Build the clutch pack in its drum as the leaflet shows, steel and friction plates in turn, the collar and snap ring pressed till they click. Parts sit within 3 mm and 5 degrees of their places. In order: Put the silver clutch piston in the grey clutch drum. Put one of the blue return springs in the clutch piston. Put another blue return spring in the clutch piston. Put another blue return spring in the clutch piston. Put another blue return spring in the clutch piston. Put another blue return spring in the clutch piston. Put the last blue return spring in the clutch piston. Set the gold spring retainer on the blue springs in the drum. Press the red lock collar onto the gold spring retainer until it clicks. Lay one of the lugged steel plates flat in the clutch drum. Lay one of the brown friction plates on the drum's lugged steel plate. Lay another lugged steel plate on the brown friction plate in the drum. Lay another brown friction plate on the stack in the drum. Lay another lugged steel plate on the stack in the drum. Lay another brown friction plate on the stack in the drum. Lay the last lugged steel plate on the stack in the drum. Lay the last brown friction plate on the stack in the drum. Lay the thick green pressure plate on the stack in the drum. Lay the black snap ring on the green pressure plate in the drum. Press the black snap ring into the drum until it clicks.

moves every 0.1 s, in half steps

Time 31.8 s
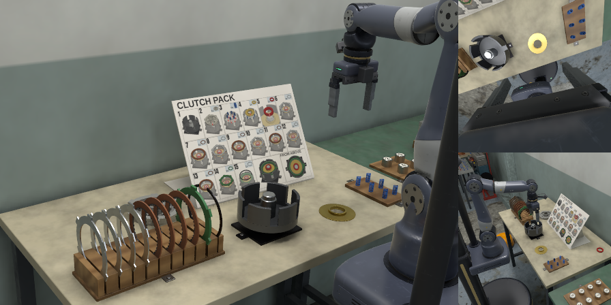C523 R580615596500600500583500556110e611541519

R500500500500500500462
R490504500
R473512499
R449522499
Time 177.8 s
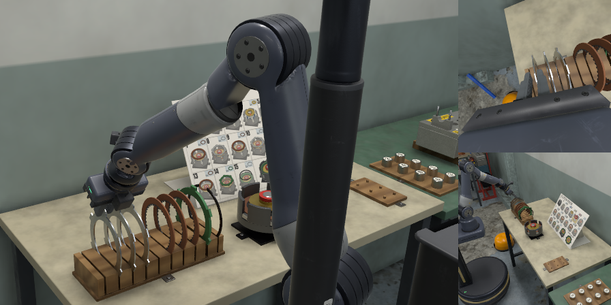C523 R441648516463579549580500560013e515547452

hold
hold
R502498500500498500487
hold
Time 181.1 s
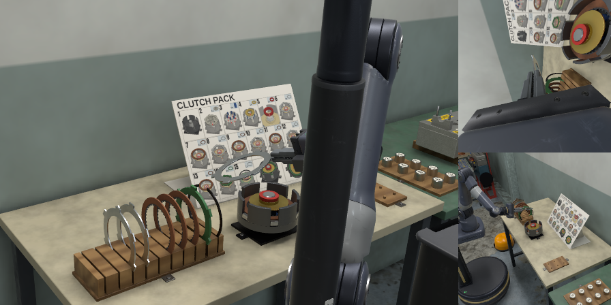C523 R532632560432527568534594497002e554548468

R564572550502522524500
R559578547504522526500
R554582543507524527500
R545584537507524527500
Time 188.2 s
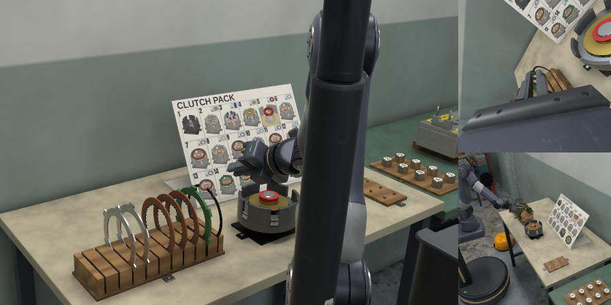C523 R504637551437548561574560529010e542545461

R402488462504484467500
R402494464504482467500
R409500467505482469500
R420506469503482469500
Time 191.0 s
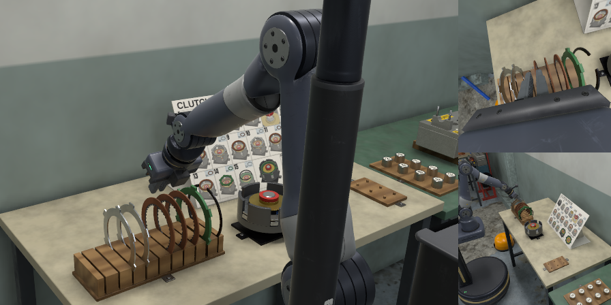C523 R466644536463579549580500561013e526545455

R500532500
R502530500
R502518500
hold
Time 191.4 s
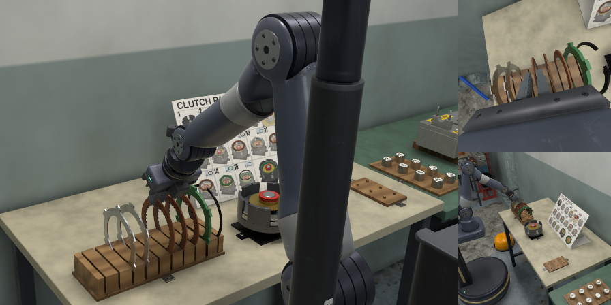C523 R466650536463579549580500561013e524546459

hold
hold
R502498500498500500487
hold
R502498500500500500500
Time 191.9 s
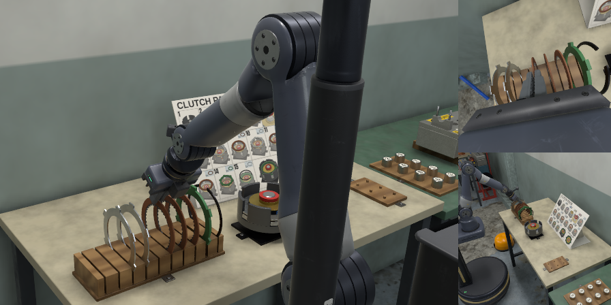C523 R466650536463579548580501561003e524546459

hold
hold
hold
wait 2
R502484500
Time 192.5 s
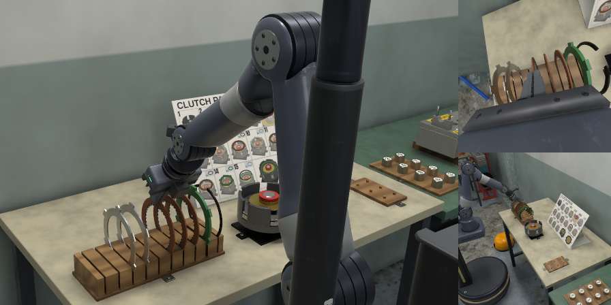C523 R466650536463579548579500561002e524546459

R504464499
R511436496495500507500
R523418492488500514500
R535412492483500521500
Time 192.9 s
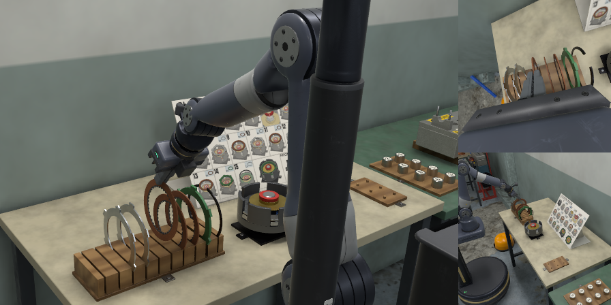C523 R469636535457579544579510560002e530543452

R544412496480500526500
R551418501479502528500
R556424506479506530500
R561436510482512527500
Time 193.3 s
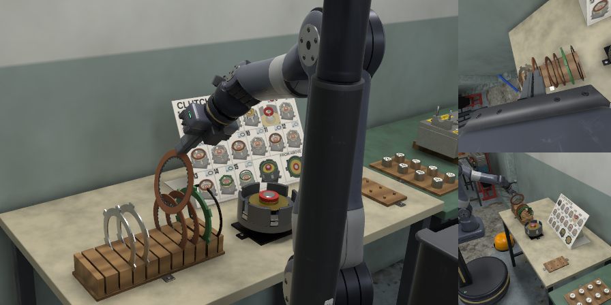C523 R480619536442574533576535554002e538541444

R561448512484518525500
R561460514484522523500
R564468519486524523500
R565478521488524524500
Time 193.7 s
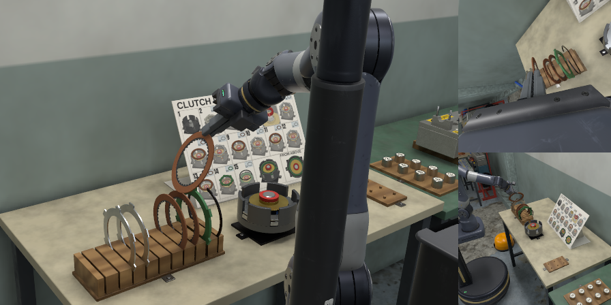C523 R493610539435567536575554537002e541541440

R567486525488526524500
R568496529490526524500
R569504533492524524500
R569514537492524526500
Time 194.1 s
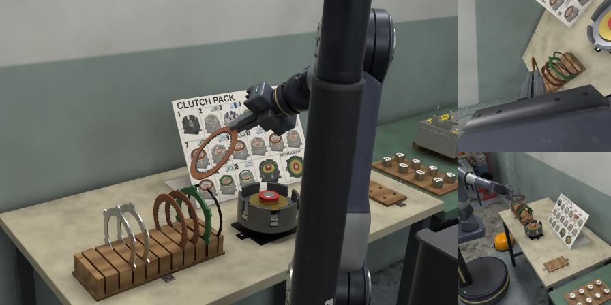C523 R508610546430557544569570519002e543541443

R570522539492524526500
R568532541494524525500
R568540543497526527500
R567550545499526527500
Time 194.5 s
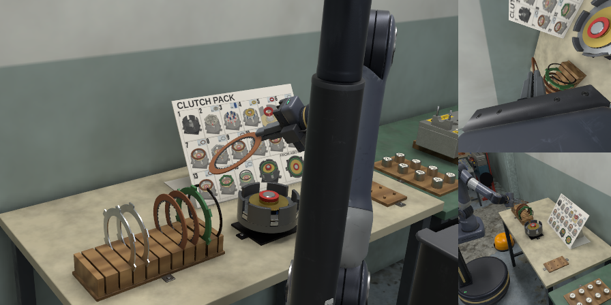C523 R523617555429544555556583505002e547543454

R565556546499526527500
R561564544499524527500
R556568543501524526500
R554576541503526526500
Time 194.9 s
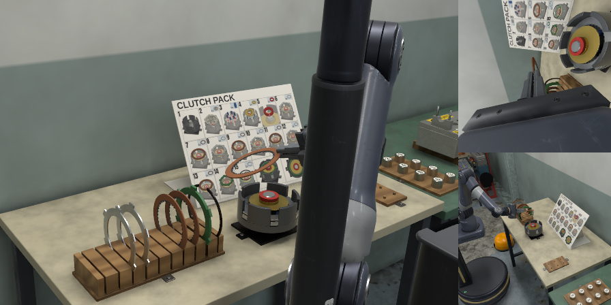C523 R536632565433530568538592496002e555549470

R550578540503526528500
R543580537505524528500
R538582532506524525500
R531580525506524525500
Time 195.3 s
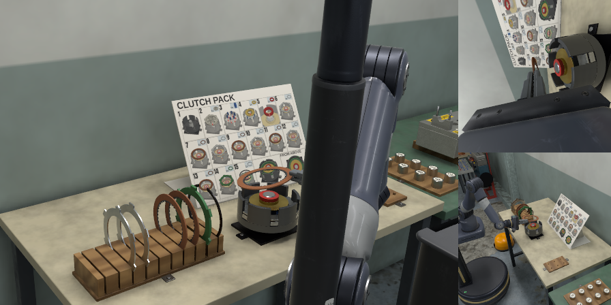C523 R545649573442515580518598494002e564563489

R523574518506522523500
R516556511507518517500
R509534505504512511500
R502514500
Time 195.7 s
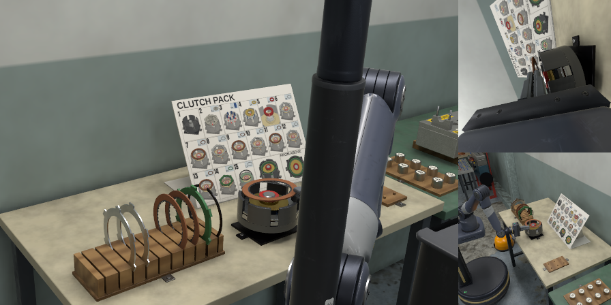C523 R548660575451506587506600496002e569576501

R500504498
hold
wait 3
R498498500
hold
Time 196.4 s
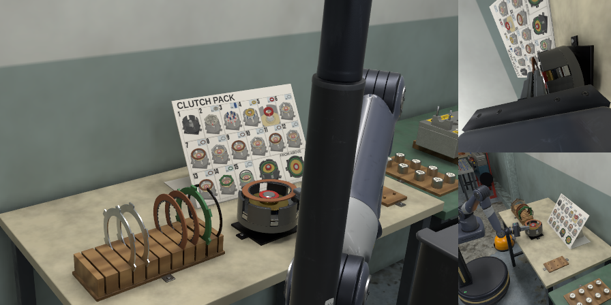C523 R548660575450506587506600496002e569576501

R498498498
hold
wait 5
R500500500501500494500
R498502500500500488500
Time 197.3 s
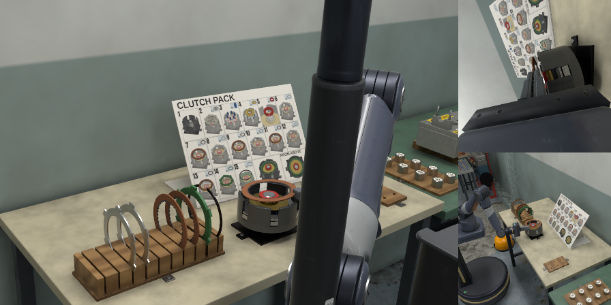C523 R548660575451507587508600496002e568576501

R496502499495500485500
R496502499493500483500
R494502501493500481500
R494502503493500483500
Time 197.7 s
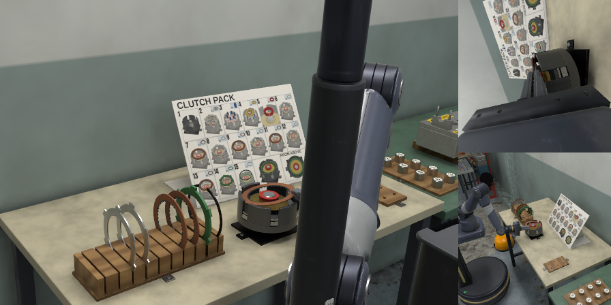C523 R547661575452517586520598492002e566572498

R496500501496500490500
hold
R498498500
hold
R498498500500500500510
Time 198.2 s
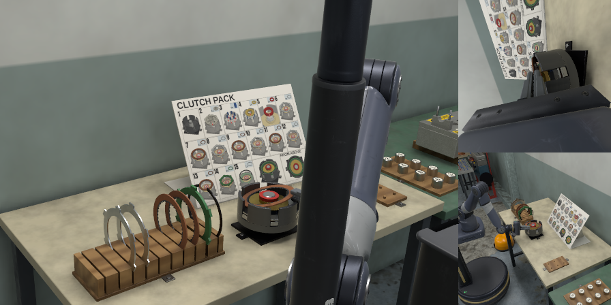C523 R547661575453521586525596490002e565570497

R498498500500500500508
hold
hold
hold
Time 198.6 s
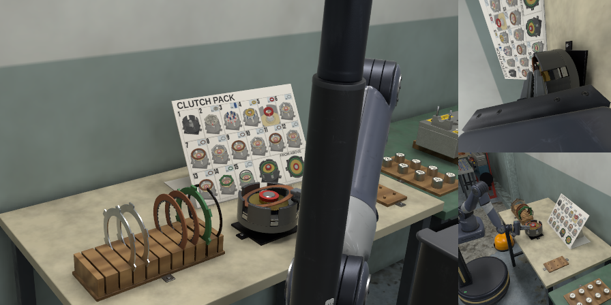C523 R547661575453521586525596490008e565570497

hold
R500500500
hold
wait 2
R502498498499500494500
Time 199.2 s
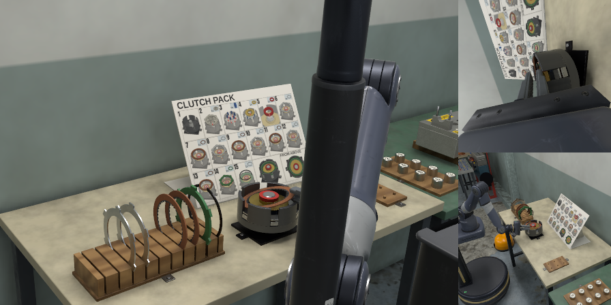C523 R546662576453521586525596490010e565570497

R502498498496500489500
R502498498492500479500
R504498497487500472500
R506496497486500468500
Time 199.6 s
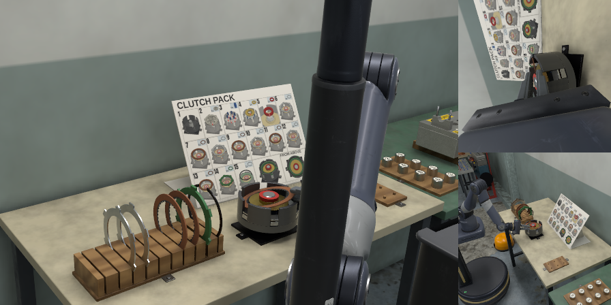C523 R547661575457532584538591485010e562566493

R509496494486500468500
R513496492488498468500
R515494491490494467500
R512484490494486468500
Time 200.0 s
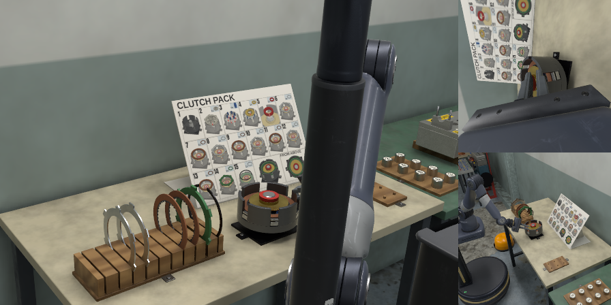C523 R550661574465549580559578479010e558559486

R504472485501478471500
R488462480504474475500
R467456473502472475500
R441452466502472475500
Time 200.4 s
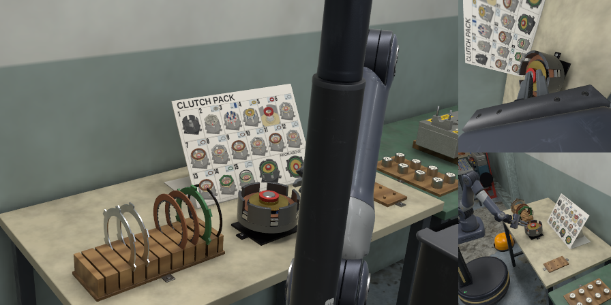C523 R547653570461556574576564492010e555553478

R422452461504474477500
R414456458502478479500
R409460455503480481500
R407464455501482484500
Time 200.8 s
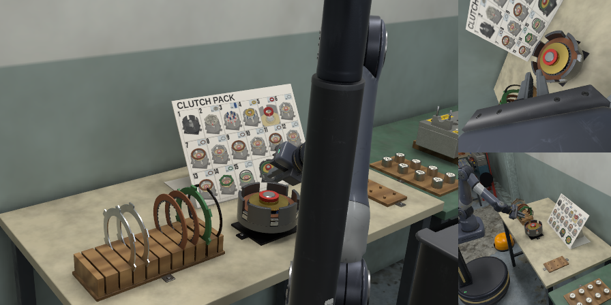C523 R529644561459561568586550507010e546546465

R405468454502482486500
R403474454502482486500
R405476456502484486500
R405480456502484487500
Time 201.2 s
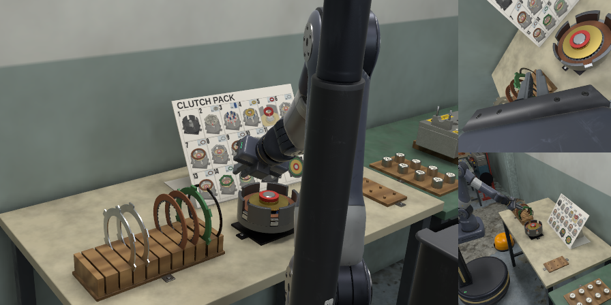C523 R508638551458565563590540519010e540543453

R403480454502484487500
R402484452502484487500
R403486454502484487500
R407490455502486487500
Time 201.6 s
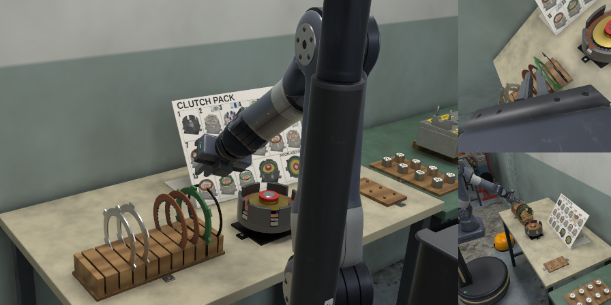C523 R487635541457568560590530530010e537542446

R409492457502486487500
R409494455502484486500
R407500453500482486500
R402506452501482484500
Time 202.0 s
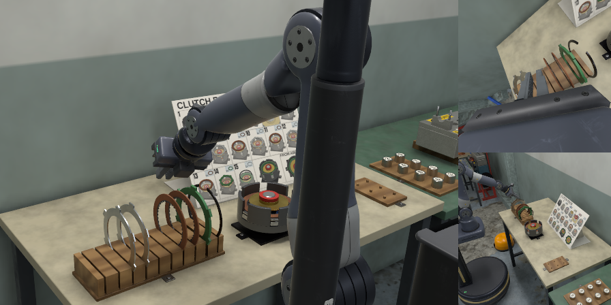C523 R467634532458572556589520541010e533542445

R404512452503480481500
R419518457502476479500
R435526465502476479500
R461524476501480484500
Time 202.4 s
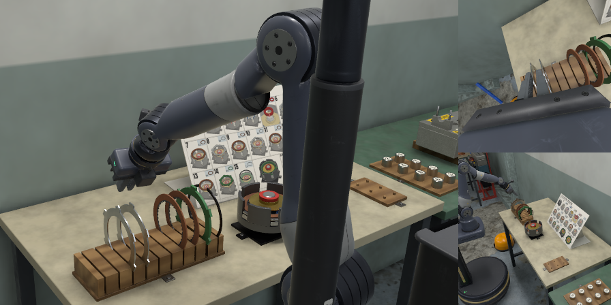C523 R449638523461577551583506555010e524544449

R484520489500486488500
R497510496501492494500
hold
hold
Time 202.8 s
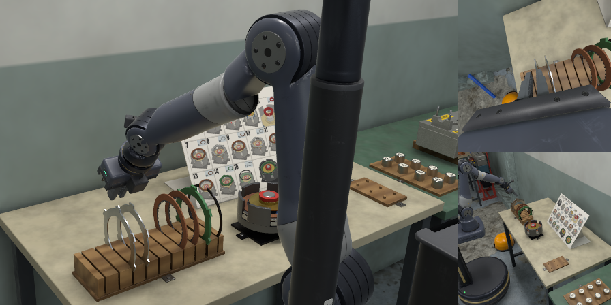C523 R447641521463579548579500561010e522545450

hold
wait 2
R504498501
hold
hold
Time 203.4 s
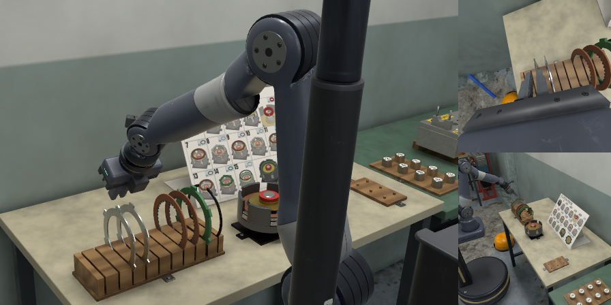C523 R447641521463579548579500561010e522544450

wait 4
R504514501500500500503
R504528501
R502534500
R502530498
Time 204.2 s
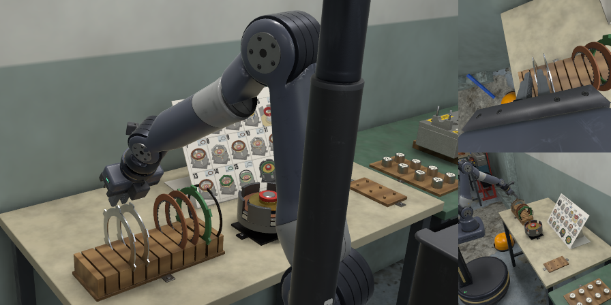C523 R447646521463579548580500561013e520545452

R502518498
hold
hold
hold
R502498502500500500487
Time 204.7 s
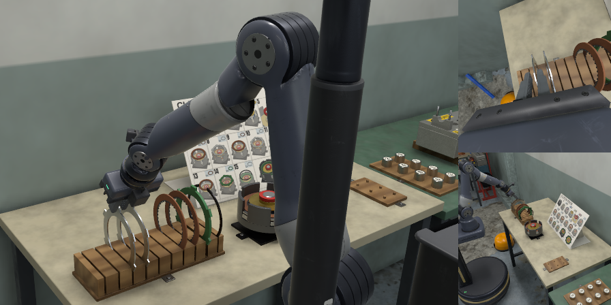C523 R447648521463579548579500561013e519546453

hold
hold
hold
hold
hold
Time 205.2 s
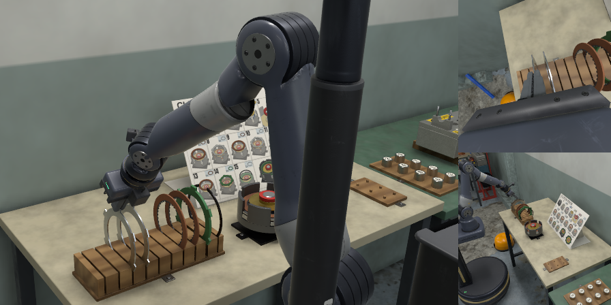C523 R447648521463579548579500561002e519546453

R502482500
R504462499498500502500
R514434498493500509500
R530412495489500516500
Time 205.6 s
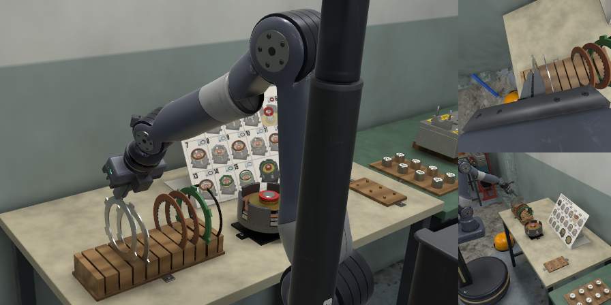C523 R449638521460579546579506561002e523544450

R544406496484500523500
R553412501480502528500
R561420510479504528500
R567426513479506530500
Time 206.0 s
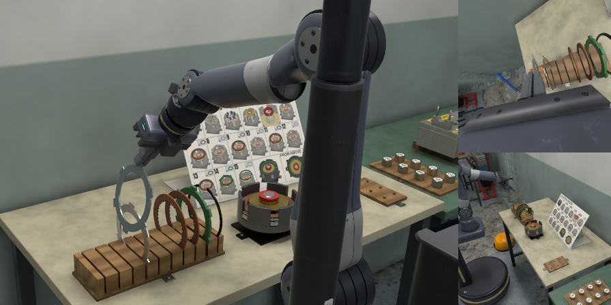C523 R461620522445576535577530556002e537541440

R570436518481512530500
R573448522482520527500
R575462525484524525500
R578472527486524525500
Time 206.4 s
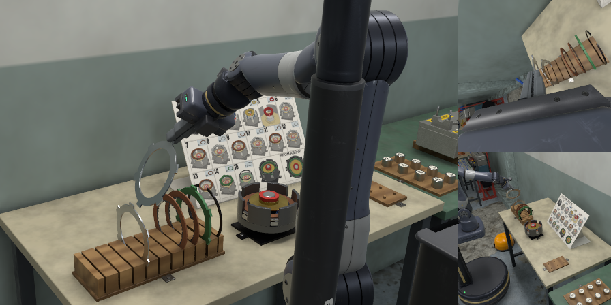C523 R476609526434567534575553540002e543541433

R583482532488526524500
R583490536488526524500
R586500542490524526500
R589510545490526526500
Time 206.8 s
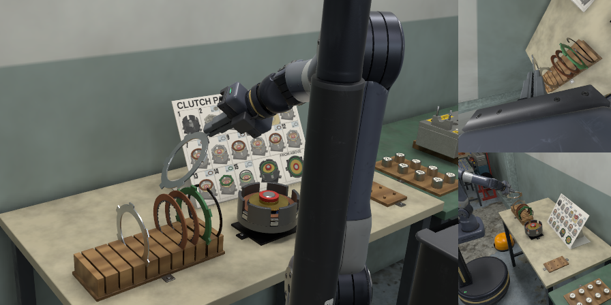C523 R495608534429557542569569522002e542541432

R590520549493526528500
R588528552493526528500
R587536554495524527500
R585544554496524525500
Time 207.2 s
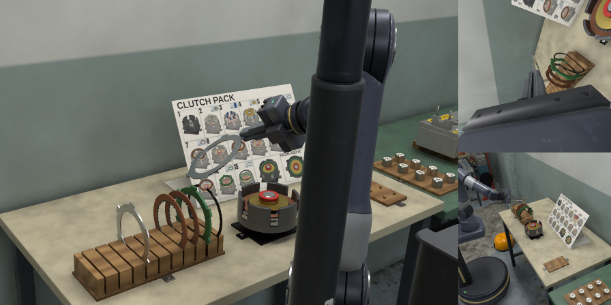C523 R514614546428544553555583507002e544541444

R581552555497524527500
R574556552499524527500
R572562550500522524500
R570568551500522524500
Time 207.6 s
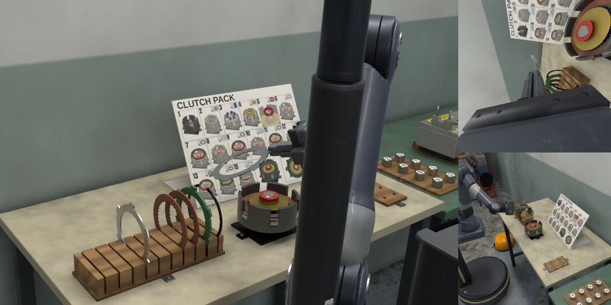C523 R530627558431531565539592498002e552546463

R564572550503522526500
R561576546503524528500
R556580543505524528500
R550584540505524528500
